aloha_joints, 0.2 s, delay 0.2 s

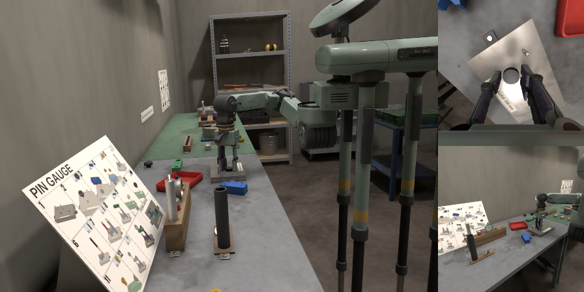R joints 78 101 -75 133 -71 93 -12, 556 -51 44, 0 0 -100, 94 -35 0, 38. Torso joints 609. Base. Camera 371 1189 446, 17 -95 -25, -99 -16 -7
[1.354, 1.768, -1.302, 2.320, -1.242, 1.629, -0.212, 0.32, 0.609, 0.000, 0.000, 0.000]

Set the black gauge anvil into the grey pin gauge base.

[1.354, 1.775, -1.287, 2.314, -1.227, 1.638, -0.214, 0.37, 0.609, 0.000, 0.000, 0.000]
